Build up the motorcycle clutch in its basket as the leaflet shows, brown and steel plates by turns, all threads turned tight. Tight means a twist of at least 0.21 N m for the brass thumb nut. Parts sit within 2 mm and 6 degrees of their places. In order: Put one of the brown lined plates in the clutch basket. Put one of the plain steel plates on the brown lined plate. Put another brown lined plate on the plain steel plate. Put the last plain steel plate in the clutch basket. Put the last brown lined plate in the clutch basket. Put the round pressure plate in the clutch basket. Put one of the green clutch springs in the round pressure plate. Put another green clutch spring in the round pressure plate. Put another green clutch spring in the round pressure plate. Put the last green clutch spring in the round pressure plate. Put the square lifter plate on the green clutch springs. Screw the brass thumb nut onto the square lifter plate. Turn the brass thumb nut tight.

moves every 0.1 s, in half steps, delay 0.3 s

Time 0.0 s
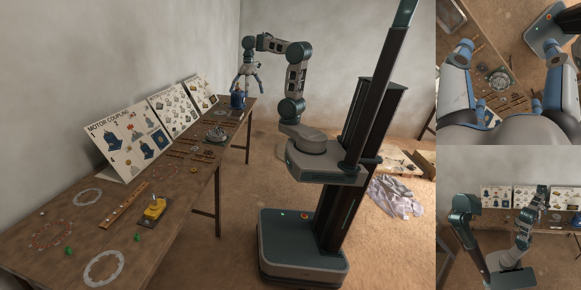C529 R540582570500600500489500401160t500407658i593500658m500593658r407500658e593526523

hold
B496500505
B484500519
B470499537
R506496496 B458498553
R502498496 B451497561
B449497562
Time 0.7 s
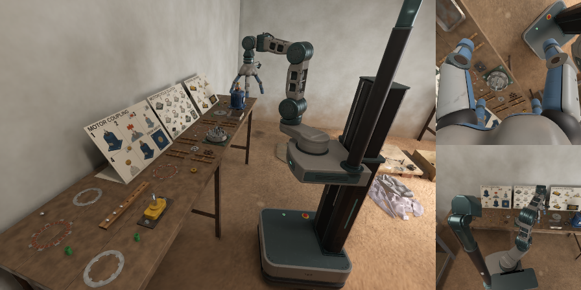C529 R542583564500600500494500400160t500407658i593500658m500593658r407500658e598526521

B452497557
B460498547
B472499532
B487500515
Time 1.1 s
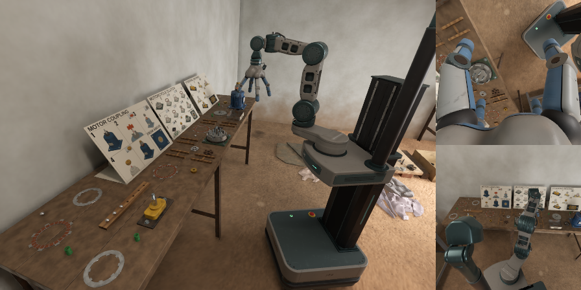C529 R549582547500600500511500401160t500407658i593500658m500593658r407500658e609526515

R497502503 B501500508
B513500516
B523500531
R497500497 B532501546
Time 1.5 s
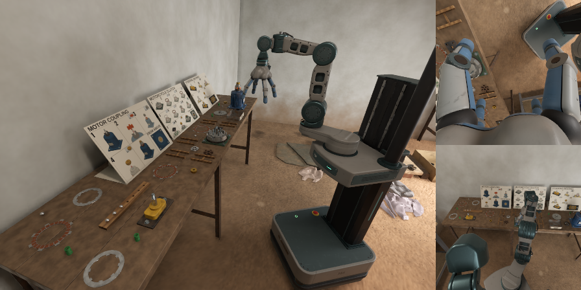C529 R553582540500600500519500402160t500407658i593500658m500593658r407500658e618526511

B540502558
R497500497 B546503566
B551503570
R499498497 B553503572
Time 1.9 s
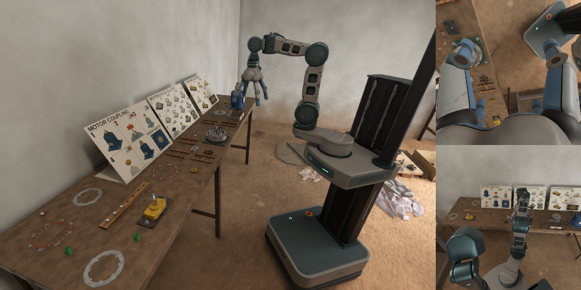C529 R534582522500600500531500405160t500407658i593500658m500593658r407500658e602526502

B553504573
B552504571
B548503564
B541502555
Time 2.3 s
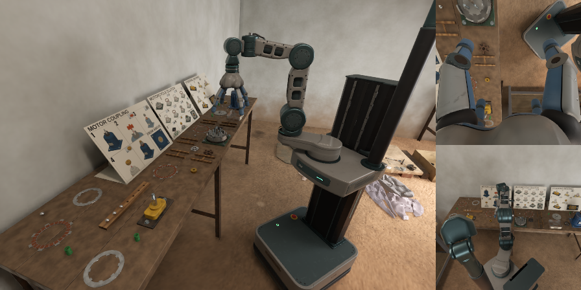C529 R507582486500600500551500414160t500407658i593500658m500593658r407500658e577526482

B534502546
B525501534
R501500503 B515501519
B507501505
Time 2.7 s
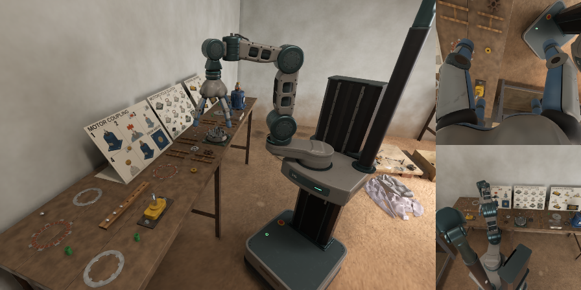C529 R491582453500600500566500425160t500407658i593500658m500593658r407500658e561526461

B507500497
R499502502 B515500492
B526500488
B536500484
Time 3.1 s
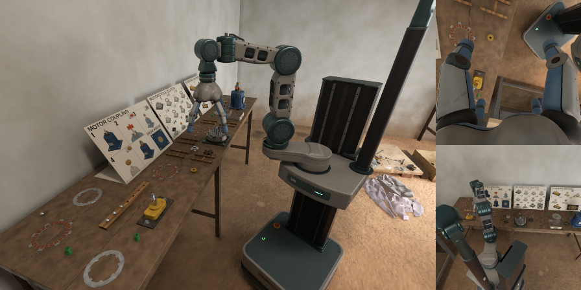C529 R488582447500600500568500427160t500407658i593500658m500593658r407500658e558526456

B545500479
B552499476
B558499473
B562499473
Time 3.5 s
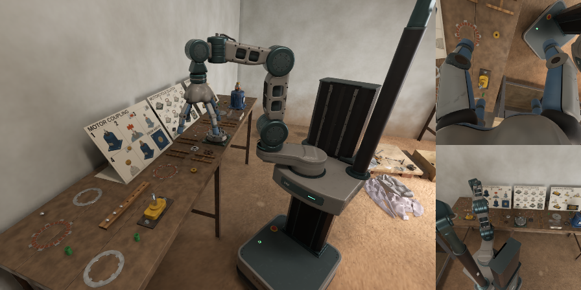C529 R476582442500600500565500424160t500407658i593500658m500593658r407500658e546526449

R500500500 B565498472
B567498470
B567498471
B565498473
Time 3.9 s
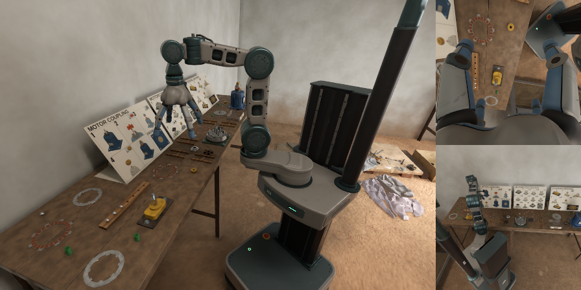C529 R455582435500600500558500419160t500407658i593500658m500593658r407500658e526526437

B562498474
B557499477
B550499480
B542499482
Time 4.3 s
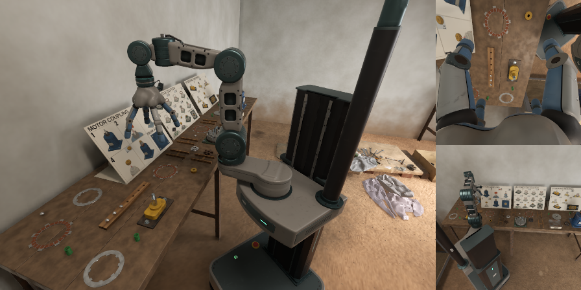C529 R432582431500600500551500414160t500407658i593500658m500593658r407500658e502526426

R502500501 B533499485
B524500491
B514500496
hold
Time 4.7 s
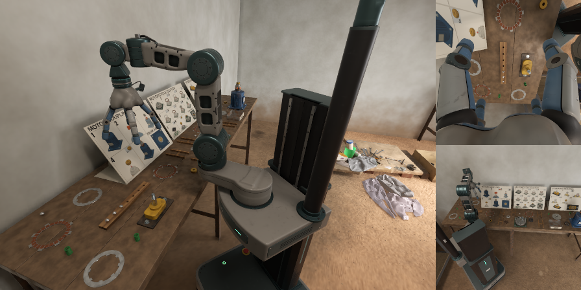C529 R416582428500600500546500411160t500407658i593500658m500593658r407500658e486526420

hold
R502498501
hold
hold
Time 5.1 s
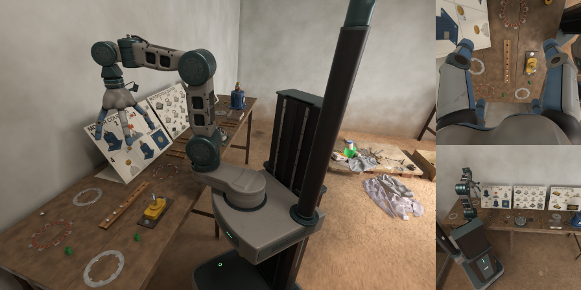C529 R413582428500600500545500411160t500407658i593500658m500593658r407500658e483526418

hold
hold
R499508506500504500500
R500520520497512501500e503500519
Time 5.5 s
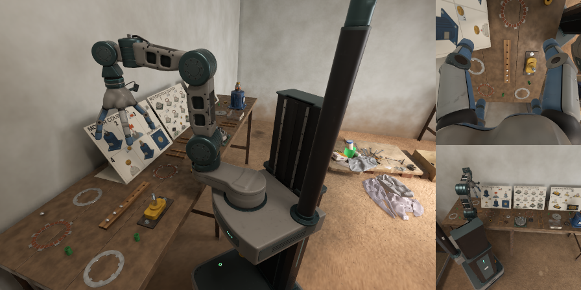C529 R413582428500600500545500411160t500407658i593500658m500593658r407500658e483526418

R502536536496524500500e505500533
R505550553496534500500e507502543
R513564565496540500500e513502550
R522572575496546500500e520502553
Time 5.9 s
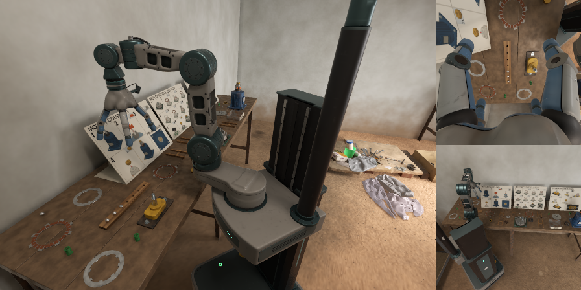C529 R413586431500600498537498407160t500407658i593500658m500593658r407500658e484526422

R534576581497550501500e527502553
R545578581500550500500e532504551
R552576575503546499500e534504546
R553568567505542498500e534504537
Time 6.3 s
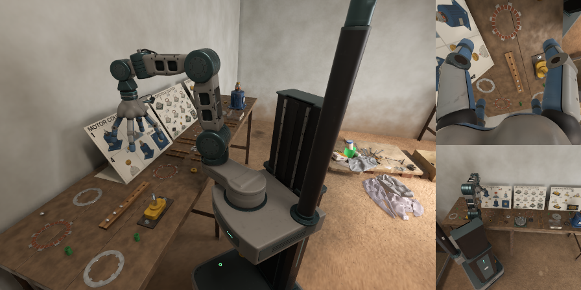C529 R418601447500600495505495400160t500407658i593500658m500593658r407500658e487527433

R552556556507534499500e532504527
R541542540504524500500e525504518
R527524523504516500500e516502509
R511510509
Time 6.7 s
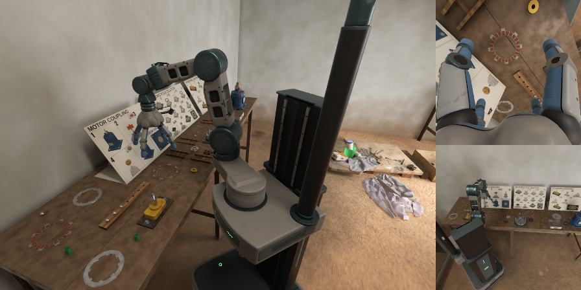C529 R427615460500600498476498403160t500407658i593500658m500593658r407500658e492527440

R504502502
hold
hold
R498508499t500503500i497500500m500497500r503500500
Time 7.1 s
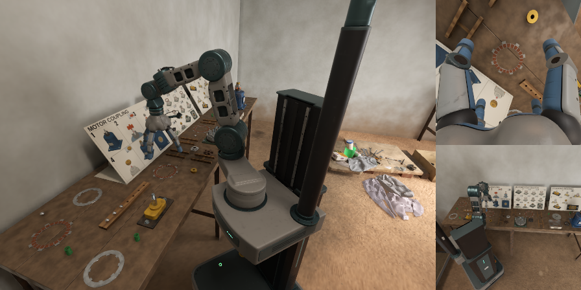C529 R432619464500600500467500406160t500407658i593500658m500593658r407500658e496528442

R498518499t500512500i488500500m500488500r512500500
R500534500t500512500
R500548500t500511499i489500499m500489499r511500499
R501558498t500511499i490500499m500490499r510500499
R500562500t500512500i489500500m500489500r511500500
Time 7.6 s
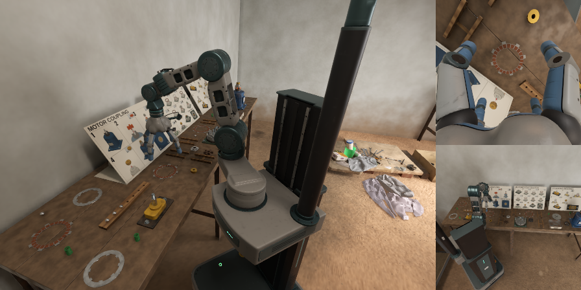C529 R432623464500600500467500406148t500417658i584500658m500584658r416500658e494528443

R500556500t500506500i488500500m500488500r512500500
R501544498t500509501i487500501m500487501r513500501
R501528498499500502500t500504500i496500500m500496500r504500500
R500516500t500511500i486500500m500486500r514500500
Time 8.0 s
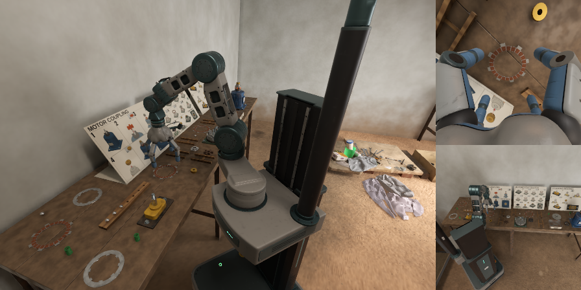C529 R432636464500600500467500406123t500430657i571500658m500571658r429500658e488530445

Rt500499500i501500500m500501500r499500500
R500502500
hold
hold
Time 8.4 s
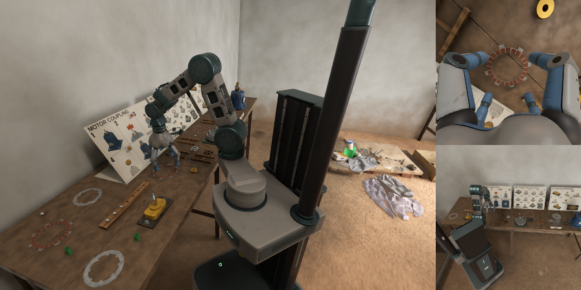C529 R432640464500600500467500406103t500438658i560500658m500560658r440500658e486531446

R497510501500492500500
R497520501500482500500
R497534501500474500500
R498542499500470500500
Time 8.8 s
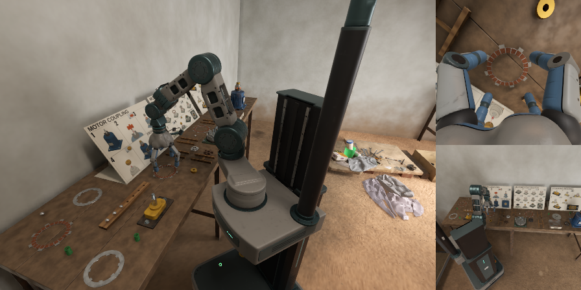C529 R432641464500600500469500405114t500433658i566500658m500566658r434500658e486531446

R498540499500478500500
R498534499500490500500
R500524500
R500514500
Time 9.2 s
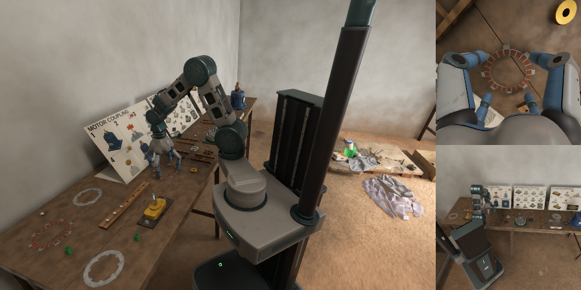C529 R431649464500600499487499401114t500433658i566500658m500566658r434500658e481534448

R500506500
hold
Rm500501499r499500499
Rt500511500i489500500m500489500r511500500
